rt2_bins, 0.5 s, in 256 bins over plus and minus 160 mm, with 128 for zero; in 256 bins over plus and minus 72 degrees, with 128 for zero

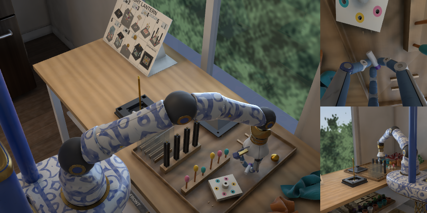R 610 -239 38, 0 0 -100, 61 79 0, 16, tips 0 -15 146, 16 9 147, -12 6 146. Base. Camera -173 -707 1135, 45 58 -68, 79 -61 0

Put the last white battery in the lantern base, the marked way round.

0 129 134 147 128 128 128 254 128 128 128 128 128 128 128 128 128 128 128 128
